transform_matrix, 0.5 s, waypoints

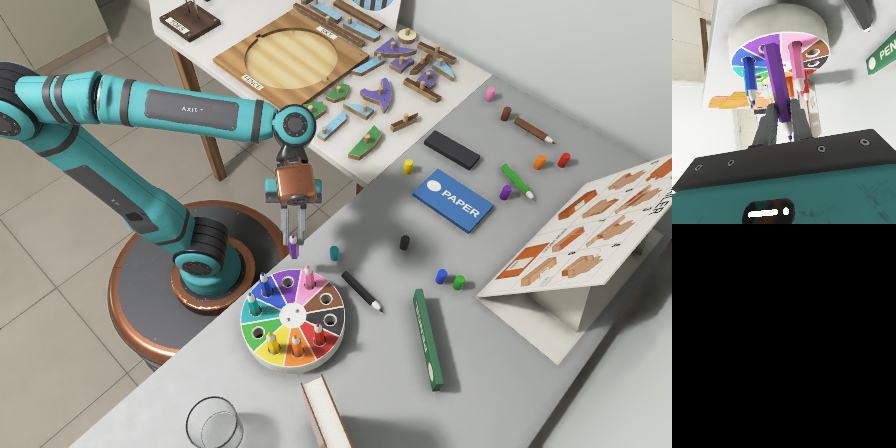R 411 -64 155, 31 -76 -57, 91 41 -6, 19. Base. Camera 704 -513 1027, -22 50 -84, 92 39 -1
matrix: -0.281 0.908 0.310 0.411 0.497 0.414 -0.763 -0.064 -0.821 -0.060 -0.568 0.155; gripper: 0.019
base: 0.000 0.000 0.000

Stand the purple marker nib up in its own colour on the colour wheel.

matrix: -0.140 0.936 0.322 0.408 0.375 0.351 -0.858 -0.103 -0.916 0.001 -0.401 0.138; gripper: 0.013
